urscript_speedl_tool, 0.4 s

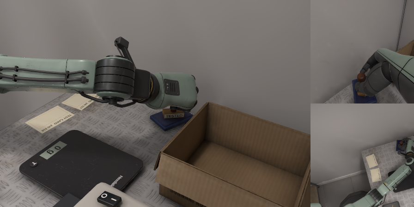R 57 429 697, 2 73 68, 100 -8 5, 15, tips 19 33 149, 21 80 150, 8 53 83, -13 49 73. Camera 1352, 1 54 84, 100 -2 0

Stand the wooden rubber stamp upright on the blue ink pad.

speedl(in_tool([0.001, -0.001, -0.004, 0.00, 0.00, 0.00]), a=5)
rq_move(213)
set_thumb([0.000, -0.006, 0.000])
set_index([-0.003, 0.005, 0.000])
set_middle([0.000, -0.003, 0.011])
set_ring([0.000, -0.003, 0.014])
